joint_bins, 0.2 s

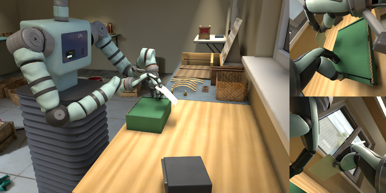R joints 31 14 -52 106 93 73 -123, 520 -1 968, 90 4 -42, 42 2 91, 0, tips 12 35 104, 17 42 104, 3 44 105. L joints 33 21 -22 114 67 -109 41, 468 87 883, -2 2 -100, -78 62 3, 40, tips 13 -13 105, 18 -66 105, 4 -66 105. Torso joints 247. Base. Camera 839 -895 1279, -37 86 -35, 92 39 -2

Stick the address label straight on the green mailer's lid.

128 127 128 127 128 128 128 2 128 128 128 128 130 129 128 128 127 128 128 128 128 128 128 128 129 128 128 128 128 128 128 128 128 128 128 128 128 128
